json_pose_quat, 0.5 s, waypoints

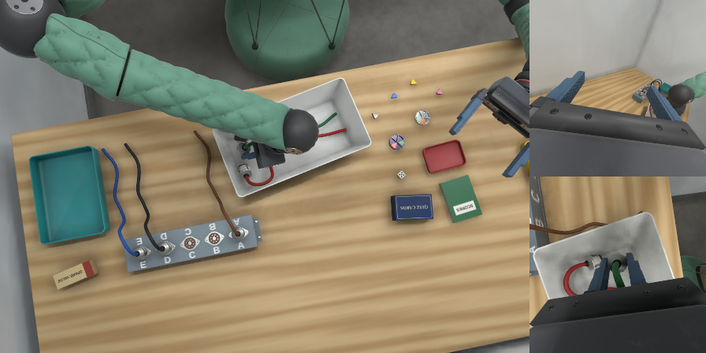R 631 -380 83, -18 -50 -85, -98 11 15, 30. L 826 14 343, 51 -86 -7, -86 -51 3, 110. Camera 821 -398 1105, -11 4 -99, 34 94 0
{"right": {"position": [0.631, -0.380, 0.083], "rotation": [0.246, 0.657, -0.702, 0.126], "gripper": 0.030}, "left": {"position": [0.826, 0.014, 0.343], "rotation": [0.345, 0.643, -0.351, 0.587], "gripper": 0.110}}

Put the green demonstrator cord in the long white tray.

{"right": {"position": [0.629, -0.381, 0.042], "rotation": [0.247, 0.657, -0.701, 0.126], "gripper": 0.000}, "left": {"rotation": [0.345, 0.642, -0.351, 0.587]}}
